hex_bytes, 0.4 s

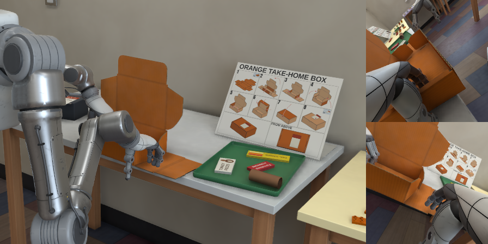R -107 601 1400, -3 97 25, 67 -17 72, 88, tips 9 -6 133, 25 98 135, 6 99 135, -11 99 131. L -273 613 1686, -1 100 9, -83 -6 56, 65, tips 12 -10 134, 25 -92 135, 6 -91 136, -12 -92 132. Base. Camera 1394, 1 31 95, 100 -4 0

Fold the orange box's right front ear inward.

859A778748FF6EA7925B281887A8007FF7BA7FF8047B88008017CD7FF8008008008008008005C98008008007FE80C805800800800800800800800800800
